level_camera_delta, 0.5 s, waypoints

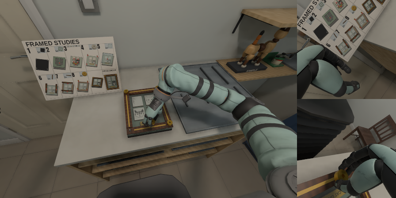R 28 422 234, 1 100 0, -72 0 -69, 16, tips 11 25 104, 20 53 106, 4 54 105. L -508 336 199, 0 100 0, -5 0 -100, 11, tips 13 -23 104, 13 -56 105, 6 -36 62. Base. Head -12 42. Camera 513, 2 76 65, 100 -3 0

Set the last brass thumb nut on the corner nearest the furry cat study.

R408507483500447501485t501518494i498490497m500491496 L500500500500501499499t500500500i500500500m500500500 B500499500
